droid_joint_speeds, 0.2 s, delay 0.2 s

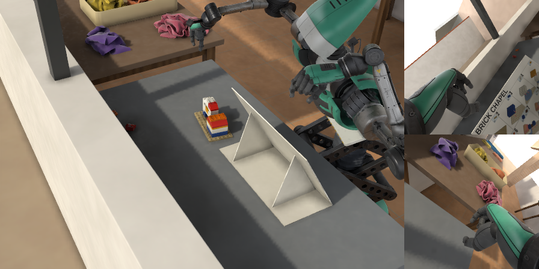R joints 148 75 -122 103 -116 96 -91, 544 -473 136, -1 0 -100, 38 -92 0, 24, tips 15 20 125, 16 74 125, 6 43 74, -10 40 66, -21 39 60. L joints 145 94 -58 119 104 -95 22, 373 352 404, 35 -6 -93, -92 16 -36, 24, tips 15 -20 124, 15 -74 125, 6 -43 74, -10 -40 66, -21 -39 60. Torso joints 109. Base. Camera 844 1434 1189, -13 -77 -63, -99 16 0

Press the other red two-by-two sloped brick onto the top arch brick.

[0.00, 0.01, 0.00, 0.01, 0.00, 0.00, 0.00, 0.75, 0.000, 0.000, 0.000, 0.000, 0.000, 0.000, 0.000, 0.000, 0.000, 0.000, 0.000, 0.000, 0.000, 0.000, 0.000, 0.00, 0.00, 0.01, 0.00, 0.00, -0.01, 0.01, 0.76, 0.000, 0.000, 0.000, 0.000, 0.000, 0.000, 0.000, 0.000, 0.000, 0.000, 0.000, 0.000, 0.000, 0.000, 0.000, 0.000, 0.141, -0.253, 0.36]
